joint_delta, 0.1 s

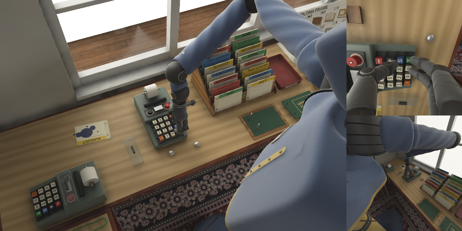R joints 79 40 -113 116 -66 -21 12, 578 -188 108, 0 0 -100, -87 49 0, 27, tips 0 -26 178, 15 23 178, -15 23 178. Torso joints 906. Base. Camera 177 454 1357, 30 -45 -84, -80 -60 3

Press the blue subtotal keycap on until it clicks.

R487494497501505489505498t500501499i500500500m500500500 B500500500
